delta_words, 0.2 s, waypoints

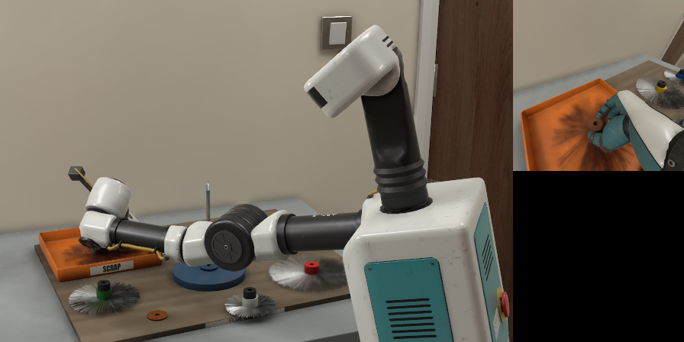R -328 670 1630, -46 85 28, 52 0 86, 14, tips 16 26 124, 15 67 126, 7 44 67, -10 42 59, -21 40 54. Base. Camera 1468, 0 29 96, 100 0 0

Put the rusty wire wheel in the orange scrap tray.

R right 0 ccw 1 open 6t500495500i500505500m500500500r500500498l500500500 B500500500
